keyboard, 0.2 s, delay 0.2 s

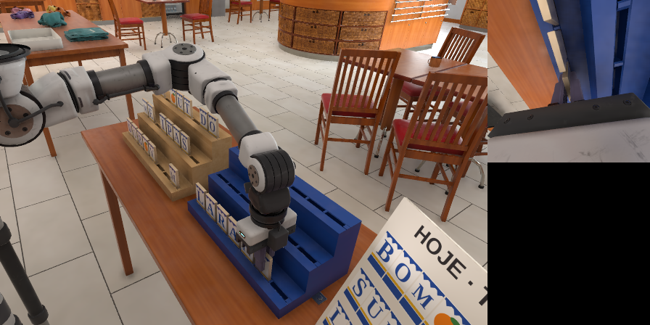R 54 531 475, 0 100 0, 83 0 57, 7. Base. Camera 592, 1 52 85, 100 -2 0

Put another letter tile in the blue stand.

> z19
